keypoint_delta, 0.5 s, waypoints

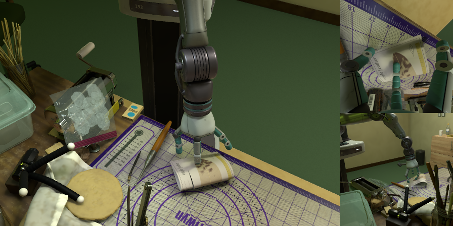R 62 587 477, 5 98 -21, 80 -16 -58, 79, tips 0 -52 123, 70 40 118, -6 3 123. Camera 618, 0 68 73, 100 0 0

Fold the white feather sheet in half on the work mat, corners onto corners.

R497500494487494479510511542t500501500i500500500m500500500
